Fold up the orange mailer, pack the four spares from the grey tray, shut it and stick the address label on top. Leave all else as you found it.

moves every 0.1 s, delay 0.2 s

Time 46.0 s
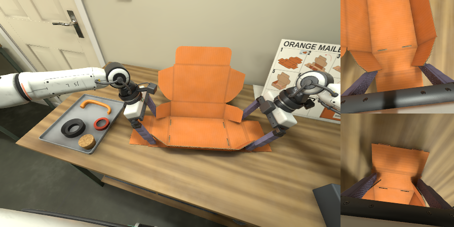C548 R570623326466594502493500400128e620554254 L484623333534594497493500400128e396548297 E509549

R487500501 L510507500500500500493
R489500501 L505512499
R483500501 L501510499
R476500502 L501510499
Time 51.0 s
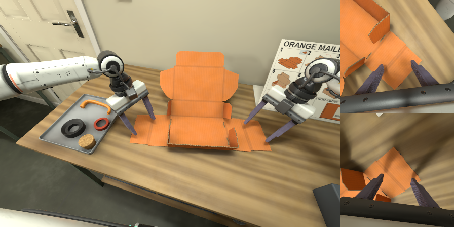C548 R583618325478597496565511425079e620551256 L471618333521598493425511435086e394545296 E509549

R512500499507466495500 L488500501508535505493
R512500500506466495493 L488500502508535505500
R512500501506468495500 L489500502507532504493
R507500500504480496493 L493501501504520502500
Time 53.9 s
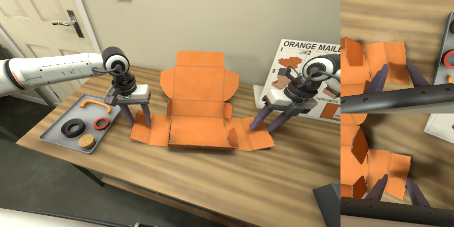C548 R586616327489599501599511493059e620549256 L468616335510599500401510506059e396542298 E509549

R510518499500500499500 L490518500500500502500
R506522500500500498500 L495522500500500502500e502503501
R498515500500500499500 L503514500e505502503
R491502501500500501500 L508502500500500499500
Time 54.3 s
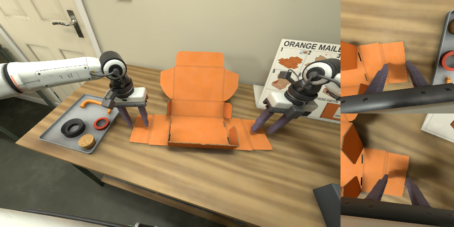C548 R589620326491600501599509493058e621550255 L465620335509600500401509507058e395544297 E509549

R490491501500500502500 L509492499500500498500
R491484501501500503500 L508485499500500497500
R490479500501500503500 L510479499500500497500
R488475500500500503500 L512475500500500497500
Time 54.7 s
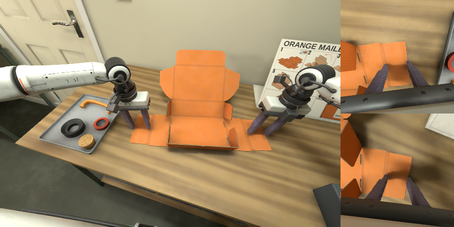C548 R587622326491600500599510493058e620551256 L468622335510600499401510507058e396544298 E509549

R484473501 L517472499
R479471502500500502500e496487509 L521471499499500498500
R474470502500500504500 L526471498499500496500
R471471502500500506500 L529472498500500494500
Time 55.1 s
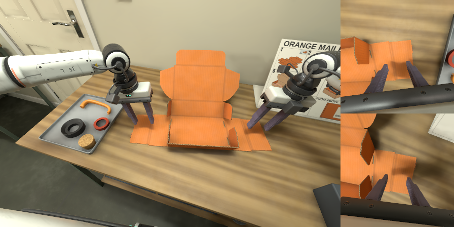C548 R582612327487599501599513493058e620548257 L473612334514599500401514507058e398541299 E509549

R466475502500500509500 L534475498500500492500
R462479502501500511500 L538478498499500490500
R461485502501500510500 L539484498499500490500
R461491502500500508500 L539490497499500491500
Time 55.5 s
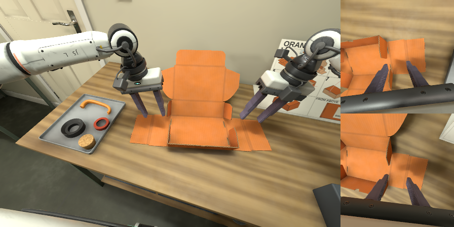C548 R569600328478598502597522493058e618544260 L486600333522598499403522507058e403538302 E509549

R463496503500500505500 L536496498500500494500
R470499502500500503500 L529500499
R494495500 L506495500e504495502
R518488499 L483488501e485493495
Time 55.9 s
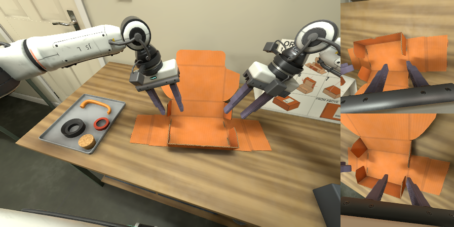C548 R552595329467594502594533493058e614545265 L502595332533594498406534506058e411538305 E509549

R528484498500500499500e506495495 L472484501500500500500e478492492
R527485498e508492492 L472485501500500501500
R526487498500500498500 L475486502500500502500
R523486499500500498500 L478487502500500503500
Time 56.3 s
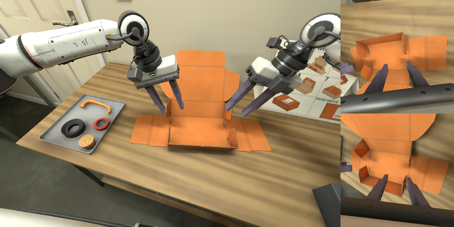C548 R556591329467594502594533493058e615544264 L499591333534594498406534506058e408536304 E509549

R514491499500500498500 L486492501
hold
L500500500
hold
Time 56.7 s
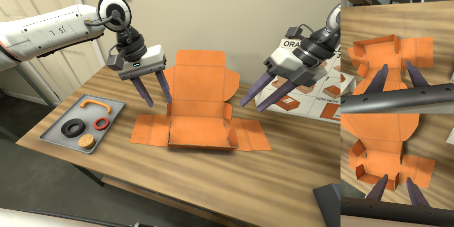C548 R565585328469595502595531493058e618541261 L490586333531595498405531506058e402533301 E509549

hold
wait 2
L500500501
hold
hold
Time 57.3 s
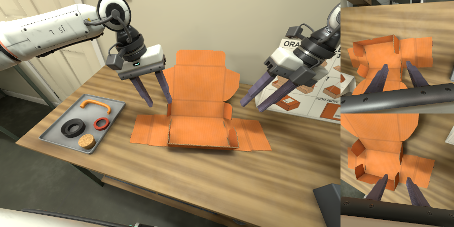C548 R565586328469595502595531493058e618541261 L490586333531595498405531506058e402533301 E509549

hold
R518517499500500496500 L482516501500500505500
R536533498499500491500 L464533502500500509500
R544539498499500489500 L457540503500500511500
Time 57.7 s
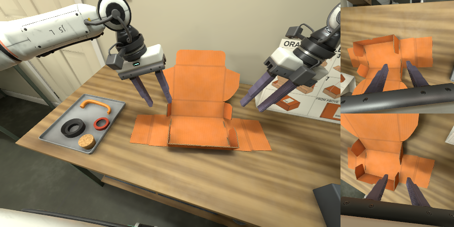C548 R565586328470595503595530493058e618541261 L489586333530595498405530506058e402533302 E509549

R542538498500500489500 L458539503501500511500
R539538498500500490500 L462538502501501510500
R533539498499500491500 L468538502501500508500
R520538499 L481538501500500505500
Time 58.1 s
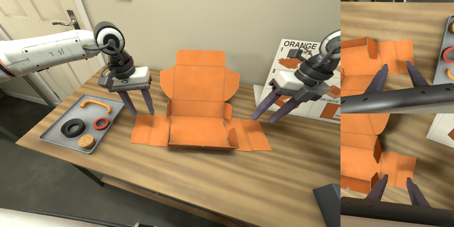C548 R584603327485599501599515493058e620544257 L471603335515599499401515507058e397538298 E509549

R508536499500500497500 L493536501500500503500e501510500
R502529500 L499529500
R498522500 L501522500
R498516500 L501516500
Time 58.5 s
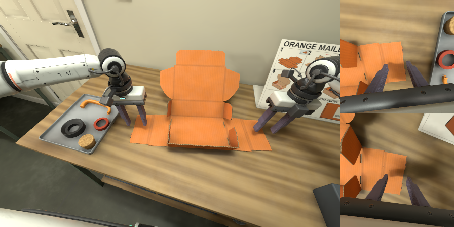C548 R591619326492600500599508493058e621549255 L464619335508600499401508507058e395543297 E509549

R498511500 L502511500
R497505501 L504505500
R494502501 L506503500
R492502501 L508503500
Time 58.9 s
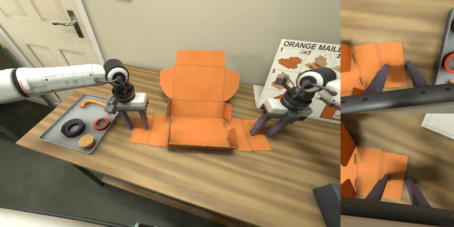C548 R590625326493600501599507493059e620552255 L464625335507600499400507507058e396546298 E509549

R491502501 L510502499
R493499501 L509500499
R495496500 L507497499
R497492500500500502500 L505492500
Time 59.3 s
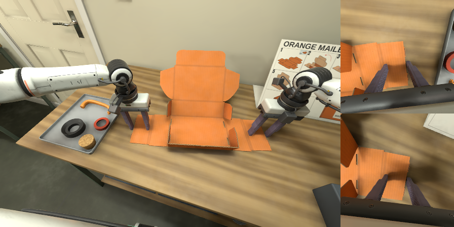C548 R588625327494600501600506493059e620552256 L466625335506600500400506506058e398546299 E509549

R496489500500500503500 L505488500500500497500
R494486501501500503500 L506486500500500496500
R492485501501499504500 L508485499500501496500
R490484501500499504500 L510484499500501496500
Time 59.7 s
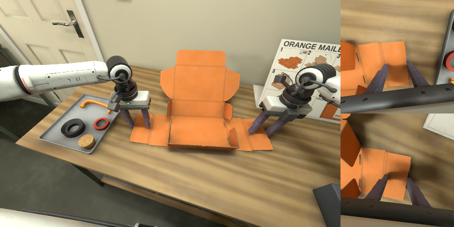C548 R588622326492600500599508493059e620551256 L467622335507600499400507506059e397545298 E509549

R488486501 L511485499500500496500
R490492501500500503500 L509491499
hold
hold
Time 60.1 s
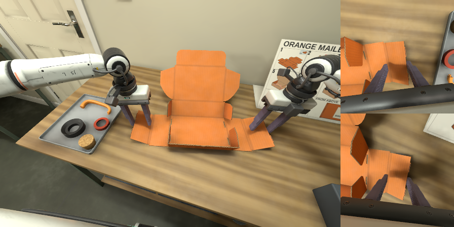C548 R586616327490600501599510493060e620549256 L469616335510599499401510506059e397543298 E509549

R490494501500499503500 L510493499500501497500
R485488501500499504500 L515487499500501496500
R481488501 L518487499
R480493501 L519492499
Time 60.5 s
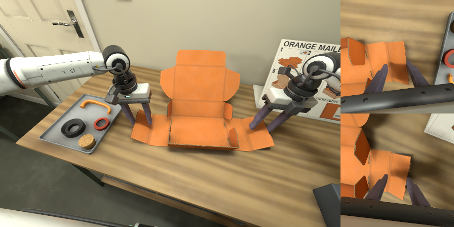C548 R585614327489599501599511493060e620549256 L470614335511599499401511507059e397542298 E509549

R479497501 L521497499
R478500501 L523499498499500496500
R476495502500499505500 L525493498499500495500
R474487502500499508500 L526487498499501493500
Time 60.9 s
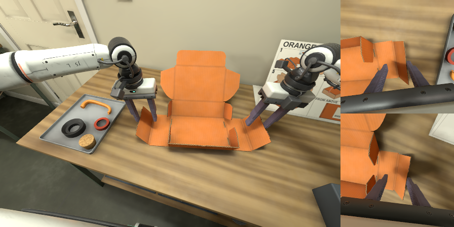C548 R579609328489599501599511493060e619548259 L476609335511599500401511507060e401541301 E509549

R471480502501500510500 L529480498499501490500
R468474502501500512500e499492503 L532473498499500487500e503494500
R465476501501500512500e497494505 L535475498500499488500
R464482502501500510500 L536483498500500490500
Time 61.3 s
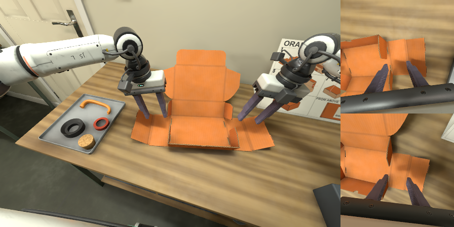C548 R568602328479598502598521493058e617547260 L487602333521598498402521507058e405539302 E509549

R467491502500500507500 L533491498499500493500
R473496502500500504500 L526496498499500496500
R478499502 L521500498500500498500
R485499501 L516500499
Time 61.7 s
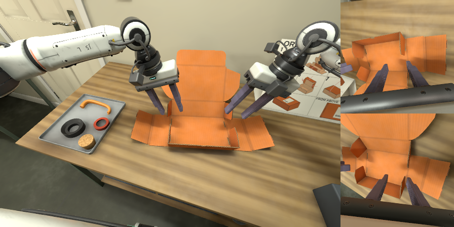C548 R553596329467594502594533493058e615545264 L501595333533594497406533506058e409538305 E509549

R503494500 L498494500
R521488498 L480487502
R528484498 L471484502500500501500
R527485498500500499500 L472484501
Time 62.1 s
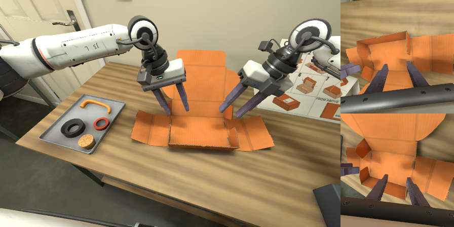C548 R551594329466594502594534493058e613545266 L504594332534594498406534506058e413538306 E509549

R525485499500500498500 L475485502500500502500
R522486499500500497500 L478487501500500503500
R514492499 L486492501
hold
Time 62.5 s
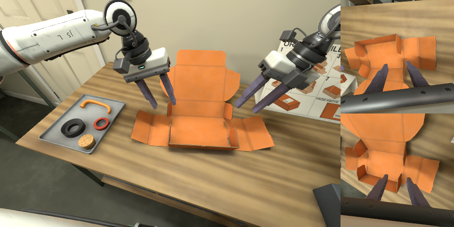C548 R562587328468595503594532493058e617542262 L492587333532595498406532506058e404535302 E509549

R501500500
hold
R503503500499500499500 L497503500500500501500
R520516499499500494500 L480516501500500506500
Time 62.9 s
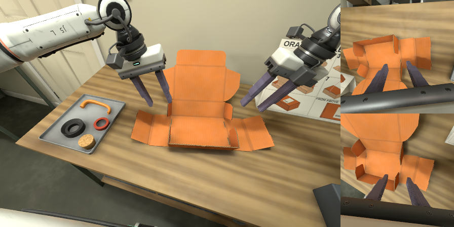C548 R565585328469595503595531493058e618541261 L490586333531595498405531506058e403534302 E509549

R539530498499499489500 L462530502501500511500
R548537497499500487500 L455536503501500513500e485505492
R547538497499500487500 L456537503501500513500e487505493
R537540497500500490500e504504495 L465540503501500510500e490509494
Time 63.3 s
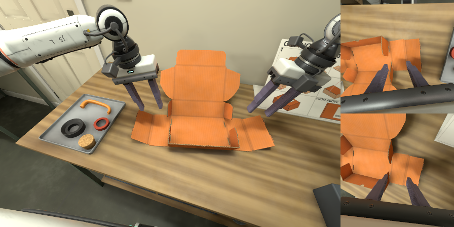C548 R576594327480598501598521493058e619542259 L479594334520598499402520507058e400536300 E509549

R525542498500500494500e504511492 L475543501500500506500e493513495
R513541499e501515496 L487542500
R503538500 L497537500
R494527501 L506527500500500499500
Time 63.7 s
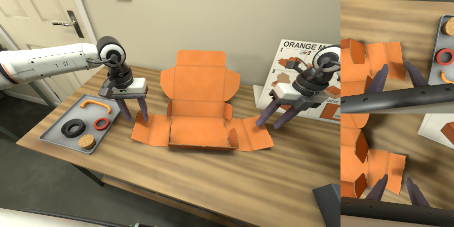C548 R590612326492600500599508493058e621546255 L465612335508600499401508507058e396540298 E509549

R489515501501500502500 L511515500500500498500
R487499501501500503500 L513499500501500497500
R487485501500500504500 L514485499500500496500
R485476501500500503500 L515476499500500497500
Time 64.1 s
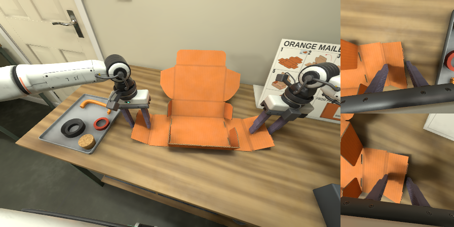C548 R588622326490599501599510493058e620550255 L468622335510600499401510507058e397545298 E509549

R483472501500500502500 L517473499500500498500
R479471501500500502500 L520470499500500498500
R476470501500500503500 L523470499500500497500
R471471502500500506500 L529471498499500494500
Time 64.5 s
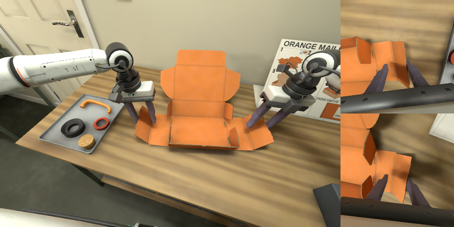C548 R581611327486599501599514493058e620548257 L475611334514599499401514507058e399542299 E509549

R467473502501500509500 L533474497499500492500
R463478502501500510500 L537478498500500490500
R461483502501500511500 L540482498500500489500
R462489503500500509500 L537489498499500491500e514500506
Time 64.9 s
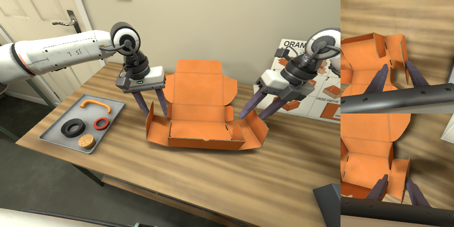C548 R568599328477597502597523493059e618545260 L488599333523597498403523507058e404539302 E509549

R467495503500500506500 L534495498499500494500e518500507
R472499503 L528499498500500497500e516499506
R480500501 L520500499
R500495500 L500495500
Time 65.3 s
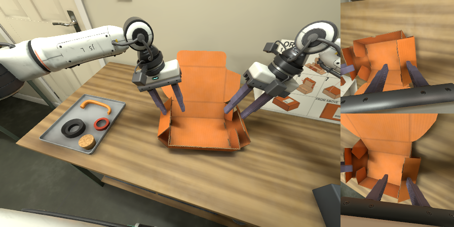C548 R553595329467594502594533493058e615546264 L503596332533594497406533506058e411539305 E509549

R520488499 L480488502
R528485498500500500500 L472485502500500500500
R527485498500500499500 L473485501500500501500
R525486499500500498500 L475486502500500502500
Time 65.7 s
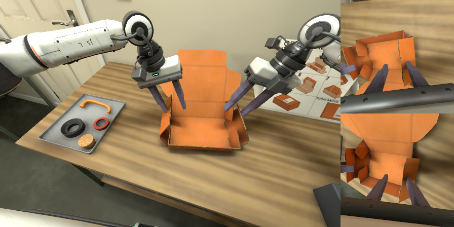C548 R555591329466594503594534493058e614545264 L501592333534594498406534506058e411537305 E509549

R522486499500500498500 L478486501500500502500
R514491499 L486491501500500502500
R505498499499500499500
R501501500 L499501500
